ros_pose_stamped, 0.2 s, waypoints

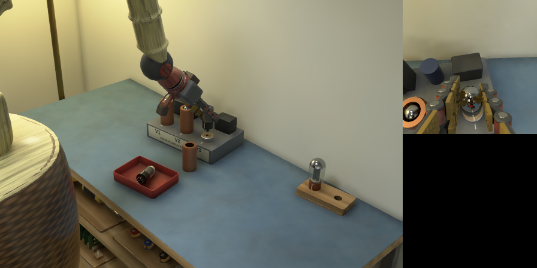R 762 -32 931, 66 -14 -74, -22 -98 -1, 27. Camera -420 -801 1658, 72 49 -49, 56 -83 1
pose: {position: {x: 0.7618, y: -0.0318, z: 0.9309}, orientation: {x: 0.926, y: -0.104, z: 0.361, w: 0.037}}
gripper: {position: 0.0274}

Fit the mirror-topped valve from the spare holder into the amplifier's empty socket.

pose: {position: {x: 0.7614, y: -0.0319, z: 0.9291}, orientation: {x: 0.926, y: -0.106, z: 0.360, w: 0.038}}
gripper: {position: 0.0170}
